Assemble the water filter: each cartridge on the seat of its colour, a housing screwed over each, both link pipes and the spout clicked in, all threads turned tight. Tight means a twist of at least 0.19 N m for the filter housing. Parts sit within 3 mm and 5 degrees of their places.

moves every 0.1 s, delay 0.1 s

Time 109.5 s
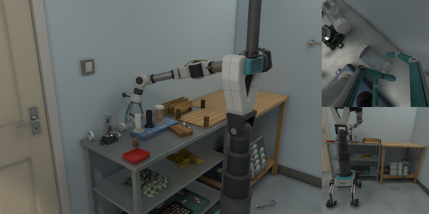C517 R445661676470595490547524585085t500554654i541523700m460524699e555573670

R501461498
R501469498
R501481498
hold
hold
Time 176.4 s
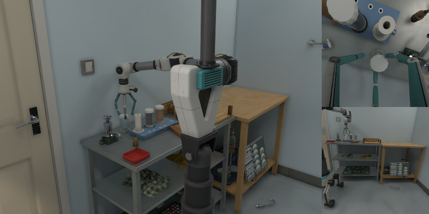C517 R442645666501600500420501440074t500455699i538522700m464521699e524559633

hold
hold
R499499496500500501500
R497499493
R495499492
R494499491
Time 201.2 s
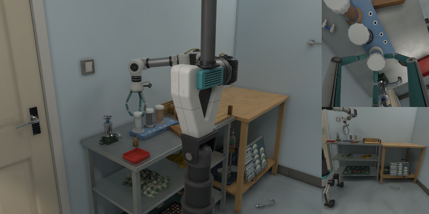C517 R463638651500600501498501400063t500462699i533519699m468519699e551555642

R500498499501431499500
R500498499500431498500
R500498498500430498500
R500499498500430499500
R500499498500431499500
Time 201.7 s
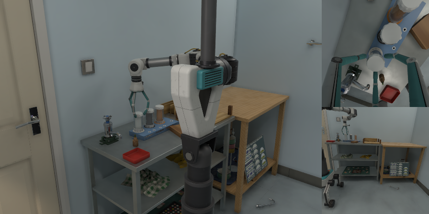C517 R463638651500600502583501444064t500462700i533519699m467519700e551555642

R501499499500431499500
R500499498500431499500e501499500
R500499498500431499500
R500498498500431499500
R500498499500431499500
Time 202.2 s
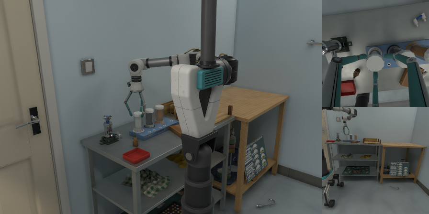C517 R463638651500600502592499538064t500462700i533519699m467519700e551555642

R500498499501431499500
R500499499501431499500
R500499498500431499500
R500499498500431498500
R500499498500431498500e499499500
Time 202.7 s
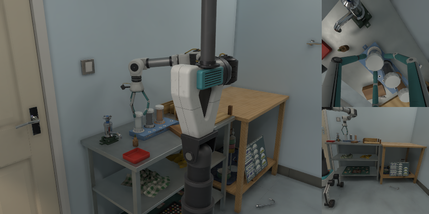C517 R463638651500600502519498598064t500462700i533519699m467519700e551555642

R500499498500431499500
R500498498500431499500
R500498499500434499500
R500498499500452499500
hold
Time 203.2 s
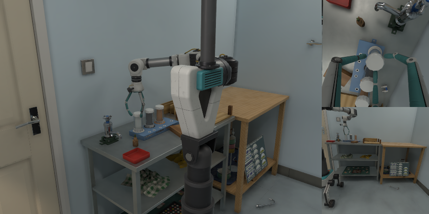C517 R463638651500600502430499572064t500462700i533519699m467519700e551555642

hold
hold
hold
hold
R500499498501502500500t500505500i496498500m504497500
R500499498501503500500
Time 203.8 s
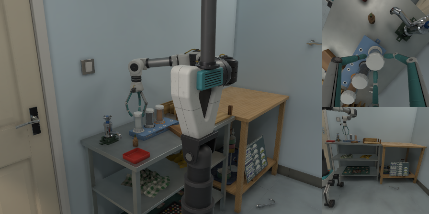C517 R463638651500600501421499561064t500462700i533519699m467519700e551555642

R500498498500504500500t500505500i496498500m504497500
R500498499500508500500t500502499m503499499
R500498499500526501500t500508498i491495498m509495498
R500499499500546501500t500514497i483491496m516491496
R500499499500562501500t500515496i481490495m517490495e500500500
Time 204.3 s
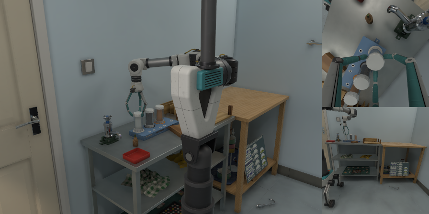C517 R463638651500600502433499574054t500466699i529516699m473516699e551555642

R500499499500568501500m516490495
R500498499500570501500t500513497i484491496m514490496
R500498499501571502500i484492496
R500498499501571502500t500514498i484491496m515490496
R499498499501571502500
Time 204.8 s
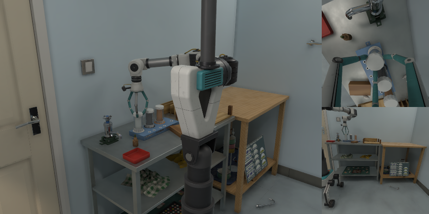C517 R463638651500600502523498597052t500466699i528516699m473516699e551555642

R499499499500571502500e500499500
R499499499500571502500
R499499499500571501500t500513497i487492496m515491496
R499499499500571501500t500511497i488492496m514492496
R499499500500571501500t500510498i489492497m513492497
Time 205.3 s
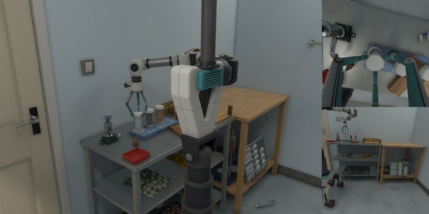C517 R463638650500600501595499533052t500467699i527517699m472516699e551555642

R500498500501571502500
R500498500501571502500t500511498i486490496m515489496
R500499500501571501500e500498500
R500499500501571501500
R500498500501571501500
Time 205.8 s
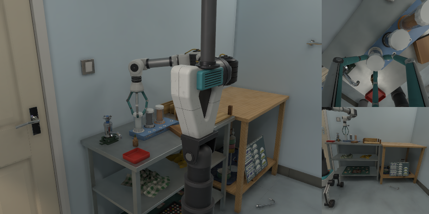C517 R463638650500600501578501437052t500467699i527517699m472516699e551555642

R500498500501571501500
R500499500501571502500
R500499500501571501500
R500499500501571501500
R500498500500571501500e499499500
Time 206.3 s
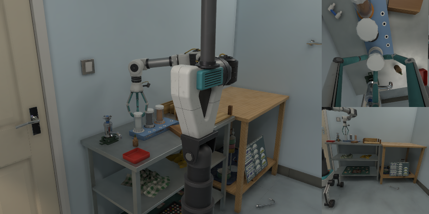C517 R463639650500600502488501401052t500467699i528517699m472517699e551555642

R500498500501568501500
R501498500501549501500i483492496m512488497
R502498499501528500500i481495496m510486497
Ri480497496m508484497
R501499499500504500500i480498496
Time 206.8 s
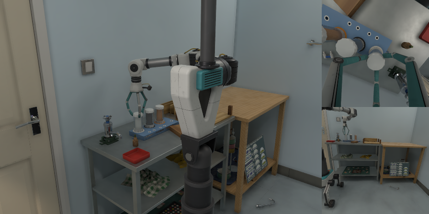C517 R463639651500600502426501433052t500468699i531513699m475519699e551555642

hold
Rt500509498i481500496m507483496
R501499499500509500500t500512497i475497494m511481495
R501499499500524500500t500513497i474497494m512480495
R500498499500530500500i473497494m513482495
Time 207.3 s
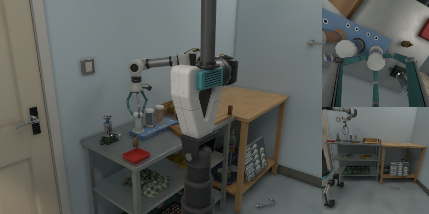C517 R463639651500600502422501437052t500468698i531514699m474517699e551555642

R500498499501524500500i473500494m513480494
Ri471504494m512477494
Ri472507494m510475494
hold
Rm510474494
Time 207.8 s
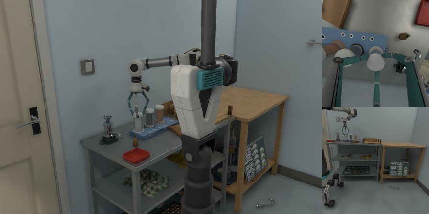C517 R463639650500600502410501456052t500468698i530513699m475521699e551555642

Rt500510498i484497496m512486496
Rt500503499i494501499m503493499
R500496500t500499500i501500500m499500500
R500492499i500501500m498500500
R500485499t500498500i500501500m497500500
R500475498t500497500i500501500m497500500
R500467498t500494500i503503500m494502500
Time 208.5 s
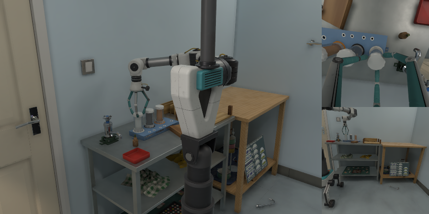C517 R463636651500600502409501458057t500466698i534514699m473522699e551553642

R500468498t500490501i507508500m489503500
R499474498t500491501i506507500m490501500
R500485498
Ri501502500
R500497498t500499500m498499500
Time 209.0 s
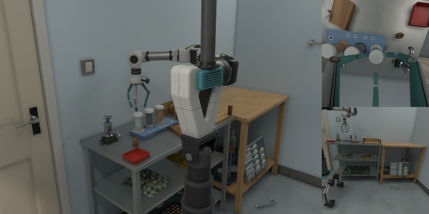C517 R463626651500600502409501458077t500455699i539521699m462523699e552549642

hold
hold
B500498500
B500490500
B500479500
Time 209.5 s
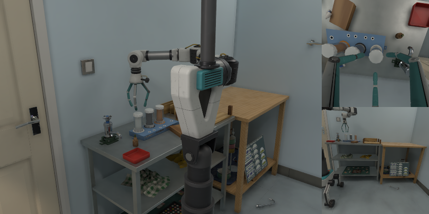C517 R463626651500600502409501458078t500455699i539522699m461522699e553549643

B500467500
R505500503499500501500 B500456500
B500448500
B500442500
B500439499
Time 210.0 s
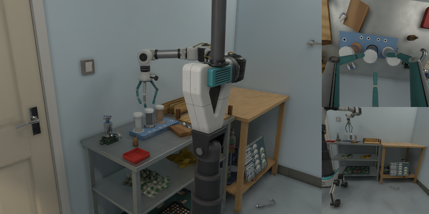C517 R480626669500600502409501458078t500455699i539522699m461522699e571550661

B500438499
B501438500
B501440500
B500444500
B500450499
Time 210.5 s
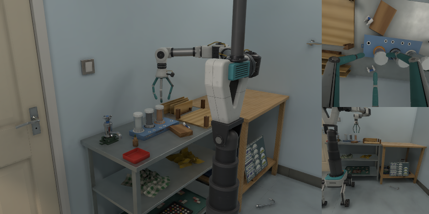C517 R504626694500600501409500458078t500455699i539522699m461522699e592550684

B500458499
B500467500
B500478500
B500489500
hold
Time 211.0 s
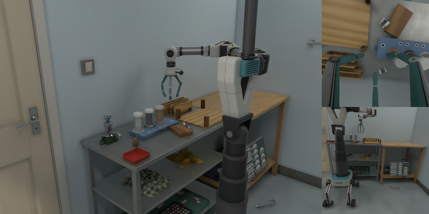C517 R515626706500600501409500458078t500455699i539522699m461522699e602549696

hold
hold
hold
hold
hold
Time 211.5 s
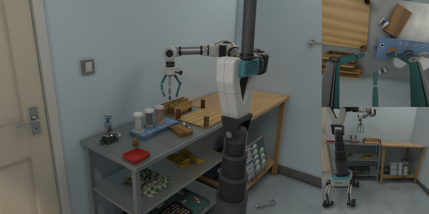C517 R514626704500600502409501458078t500455699i539522699m461522699e603549696

hold
hold
hold
Rt500505500i499500500m501500500
Rt500515501
Rt500522498m501500501
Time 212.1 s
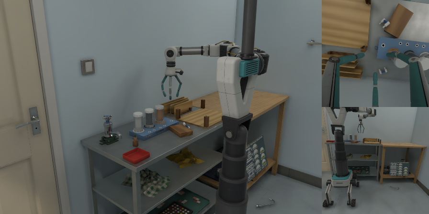C517 R514626705500600502409501458076t500457699i539523699m461523699e603549696

Rt500526494
Rt500526493
Rt500525491
Rt500524490
Rt500523488
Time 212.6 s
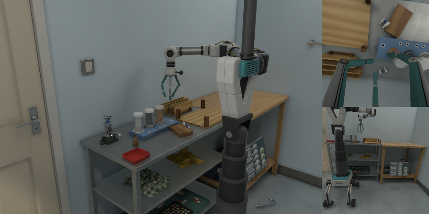C517 R514626705500600502409501458048t500498690i539523699m462522700e603549696

Rt500522487
Rt500521485
Rt500518487
Rt500516489
Rt500514491
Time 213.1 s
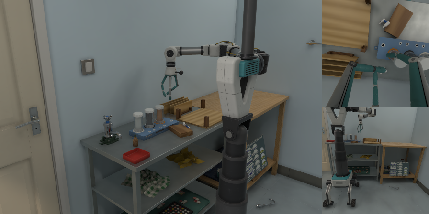C517 R514626705500600502409501458068t500532669i539523699m462522700e603549696

Rt500513491
Rt500513491
R501499499t500510492
hold
R501499500
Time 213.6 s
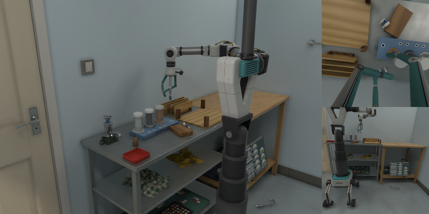C517 R514626705500600502409501458082t500552655i539523699m462522700e603549696

hold
hold
hold
R494502500500495501500
R487505502501488502500
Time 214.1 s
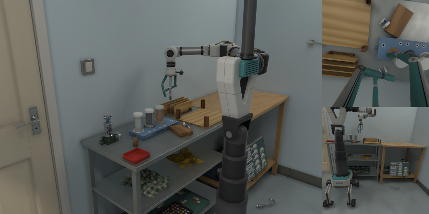C517 R514626705500600502410500457082t500553654i539523699m462522700e603550696

R476511505502474505500
R467515508504462507500
R464518510506451508500
R463519510508445509500
R465518510511443509500
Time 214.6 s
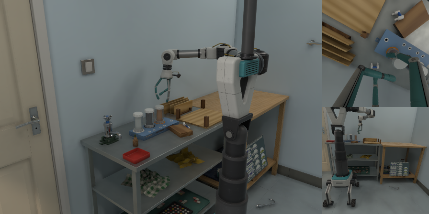C517 R501632709489599504444497417082t500553654i539523699m462522700e597554695

R467518508513442509500
R468517507515442509500
R470518508516442509500
R471520508518443508500
R472523507520444508500
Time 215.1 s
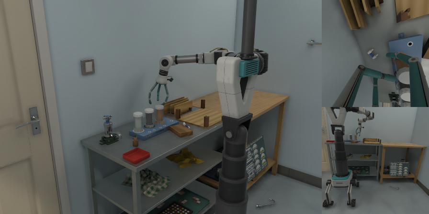C517 R486640713472596507523514404082t500553654i539523699m462522700e594561694

R473526507523445507500
R474530506525445507500e497523496
R478536506526448506500e497524496
R482540505525452505500
R488536502520463504500
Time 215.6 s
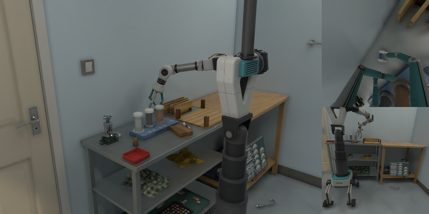C517 R475654717457589511578543454082t500553654i539523699m462522700e593570692

R493528500515474503500
R497516499509486502500
hold
hold
hold
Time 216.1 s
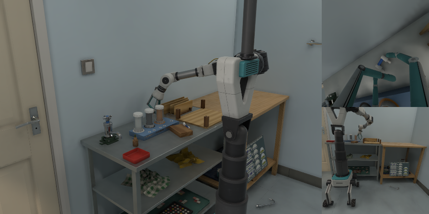C517 R473661717452587512584550479082t500553654i539523699m462522700e593575691

R501499498
hold
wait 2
R499502498500499500500
R498505498
R496509498
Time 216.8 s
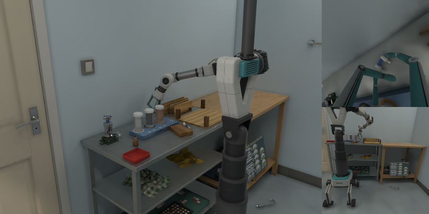C517 R473662717452587512584550480082t500553654i539523699m462522700e593576691

R496511499
R496511498
R498509499
hold
hold
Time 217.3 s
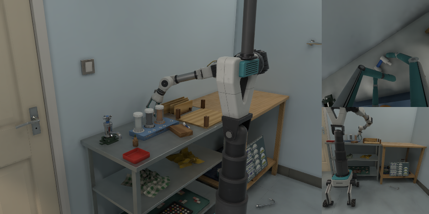C517 R472667717452587512584550480082t500553654i539523699m462522700e591579690

hold
Ri495497500m506496499
hold
Ri495497500m506496499
Ri496497500m504498500
hold
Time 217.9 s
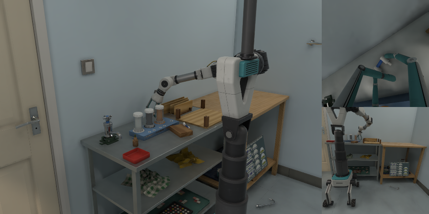C517 R471667717451587512584550480073t500553654i534519699m468518699e591579690

Ri497498500m502499501
Ri495499500m502499501
Rm503499501
Ri495500500
Ri495501500m505500499
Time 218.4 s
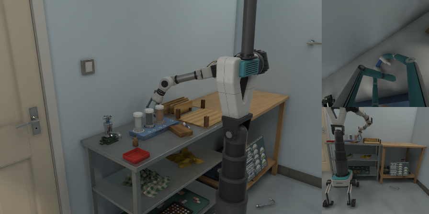C517 R471667717451587512584550480072t500553654i532518700m468518700e591579690

Ri494501500m506501499
Rm505502499
hold
hold
R500493498500499500500
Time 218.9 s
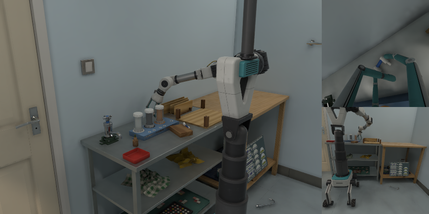C517 R471667717451587512584550480072t500553654i532519700m468519700e591579690

R500486498500498499500
R500472498502494498500
R501459496503490495500
R502447491505484493500
R504439486506479490500
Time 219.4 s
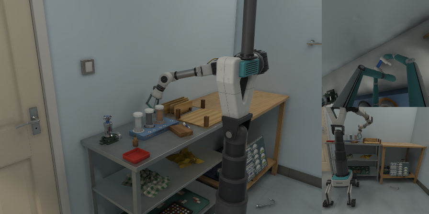C517 R472655716454588509588547490073t500553654i532520700m468520700e591573691

R507437478507474488500
R509439470507471487500
R512446462506468487500
R515453455505466487500
R517461449504463487500
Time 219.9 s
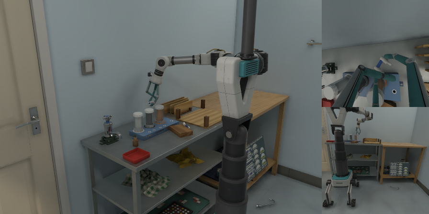C517 R477633704467595502590530531073t500553654i532520700m468520700e589559692

R519468444504461487500
R520476439502458487500
R521483437501457487500
R521489436498456488500e483493494
R521494436497455489500e482495493
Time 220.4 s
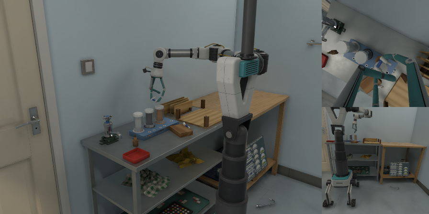C517 R486623679487599492560515578073t500553654i532520700m468520700e585553691

R522499435494455490500
R522503435493455491500
R522510436491456492500
R521515437489456493500
R520522440488458494500
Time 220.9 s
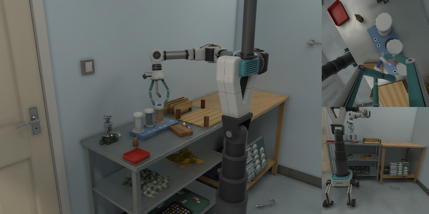C517 R497626652508598480503519598073t500553654i532520700m468520700e577555687

R519529444487460495500
R516538450486464496500
R514545456486466497500
R512553464486469498500
R509558471486472499500
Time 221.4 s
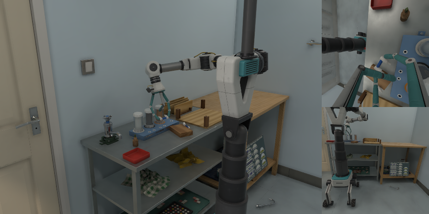C517 R505641632527592472456538581073t500553654i532520700m468520700e569568682

R507560479487476499500
R504557486488480500500
R502547492491485500500
R501535496494490501500
R500522498
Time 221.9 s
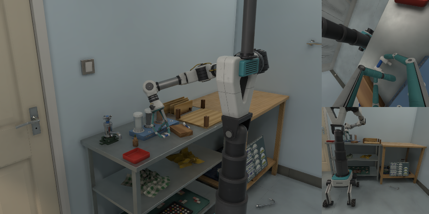C517 R507663626537587466437550559073t500553654i532520700m468520700e565582675

R500513499
R500506499501499500500
hold
hold
hold
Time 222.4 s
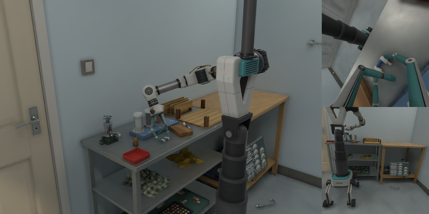C517 R507667626537587467435550558073t500553654i532520700m468520700e564584674

hold
Ri506503500m494503500
hold
Ri507504501m493504501
Ri505502500m495502500
Rm498501499
Ri503501499
